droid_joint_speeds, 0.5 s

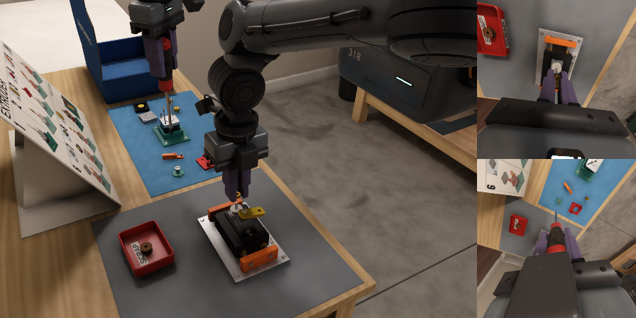R joints 146 28 -130 108 -66 43 -145, 454 -180 271, -1 1 -100, -79 -61 0, 30. L joints 117 14 -113 111 -65 19 -84, 410 34 113, 0 0 -100, -100 -1 0, 12. Torso joints 523. Base. Camera 657 525 595, -36 -71 -60, -89 45 0

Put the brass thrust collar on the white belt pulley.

[0.00, 0.00, 0.00, 0.00, 0.00, 0.00, 0.00, 1.00, -0.03, -0.02, -0.01, -0.02, 0.01, -0.03, 0.00, 1.00, 0.000, 0.000, 0.000, 0.000]
